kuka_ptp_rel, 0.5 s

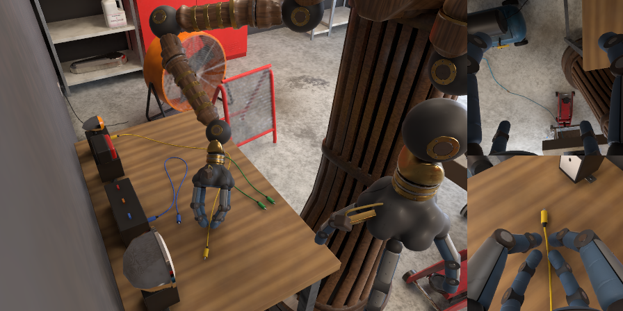R joints 51 86 -140 128 -9 -37 -135, 547 -92 54, 50 52 -70, 17 -85 -51, 22, tips 0 -20 179, 20 0 179, 0 21 179, -21 0 179. L joints 83 97 -82 134 -80 91 -12, 467 385 355, -1 0 -100, 46 -89 0, 195, tips 0 110 179, 110 0 179, 0 -110 179, -110 0 179. Torso joints 408. Camera 889 531 898, -44 -63 -63, -81 58 -1

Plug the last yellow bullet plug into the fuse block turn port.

R: PTP_REL {A1 -6.43, A2 -2.53, A3 2.71, A4 -7.21, A5 3.31, A6 1.91, A7 0.17}
L: PTP_REL {A1 0.08, A2 0.07, A3 0.14, A4 0.19, A5 0.09, A6 0.01, A7 0.13}
